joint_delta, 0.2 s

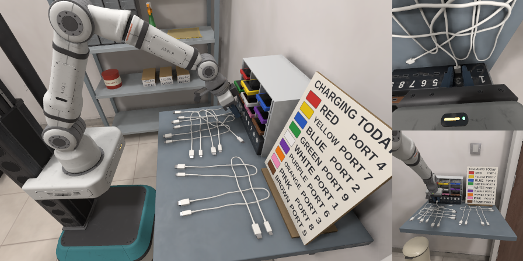R joints -7 23 99 -2 27 2, 692 76 37, 50 5 -86, -11 99 0, 21. Torso joints 321. Camera 559 -555 508, -3 75 -66, 100 0 -5

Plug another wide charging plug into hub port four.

R500484508492508514500
